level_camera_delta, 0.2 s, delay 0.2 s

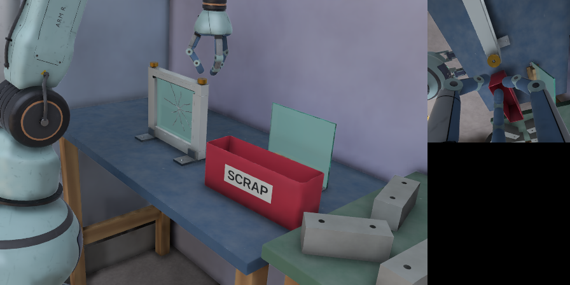R 6 242 1136, 0 100 0, 99 0 -17, 23, tips 0 -26 144, 14 8 143, -14 8 143. Base. Camera 512, 2 36 93, 100 -5 0

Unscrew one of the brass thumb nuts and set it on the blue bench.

R486509523501555500518t500497502i511506504m489506504
